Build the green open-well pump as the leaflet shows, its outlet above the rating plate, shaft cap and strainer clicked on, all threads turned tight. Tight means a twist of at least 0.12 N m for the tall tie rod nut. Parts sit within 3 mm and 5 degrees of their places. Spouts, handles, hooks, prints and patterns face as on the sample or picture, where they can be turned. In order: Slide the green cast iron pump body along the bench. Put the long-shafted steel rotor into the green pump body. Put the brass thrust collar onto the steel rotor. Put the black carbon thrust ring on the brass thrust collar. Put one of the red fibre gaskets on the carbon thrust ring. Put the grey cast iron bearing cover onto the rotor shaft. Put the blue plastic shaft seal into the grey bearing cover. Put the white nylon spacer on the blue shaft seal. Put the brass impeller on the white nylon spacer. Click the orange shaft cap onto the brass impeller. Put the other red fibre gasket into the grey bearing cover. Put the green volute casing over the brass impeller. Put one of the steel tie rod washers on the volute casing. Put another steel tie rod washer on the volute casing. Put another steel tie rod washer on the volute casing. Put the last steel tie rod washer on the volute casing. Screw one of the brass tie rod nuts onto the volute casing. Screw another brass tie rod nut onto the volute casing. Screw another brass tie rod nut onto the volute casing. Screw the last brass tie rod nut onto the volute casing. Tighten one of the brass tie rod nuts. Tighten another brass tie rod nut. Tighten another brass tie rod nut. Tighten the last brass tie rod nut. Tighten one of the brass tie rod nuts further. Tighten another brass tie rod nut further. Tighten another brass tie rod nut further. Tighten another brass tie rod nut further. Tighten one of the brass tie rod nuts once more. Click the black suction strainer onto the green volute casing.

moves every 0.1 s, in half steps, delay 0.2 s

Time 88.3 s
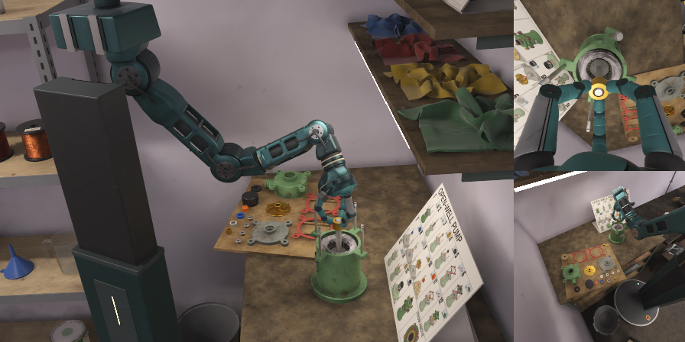C528 R536708554500600499450501587025t500478651i517510651m483510651e464669578

R499556501i487487492m513488492
R500538500t500514493i487487492m513488492
R500518500i487487492m513488492
Ri487487492m513488492
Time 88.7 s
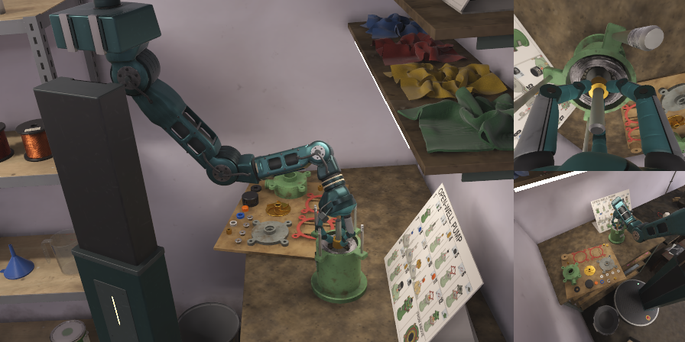C528 R536722554500600499450501587025t500478651i517510651m483510651e462671579

Ri487487492m512488493
Ri487487492m512488493
Rt500511495i490490494m509491495
R500502503t500504498i497497498m503497498
R500504503t500499500i501500500m499500500
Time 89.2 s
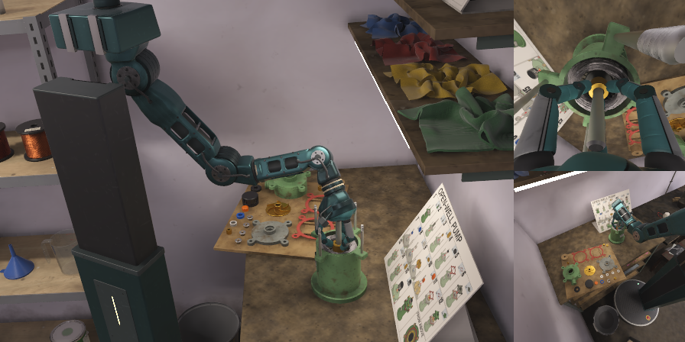C528 R536724554501600499450502587024t500478651i517510651m483510651e461672579

Rt500499500m499501500
Rt500499500i501501500m498501500
Rt500498500i502501500m497502501
R500500503i503501500
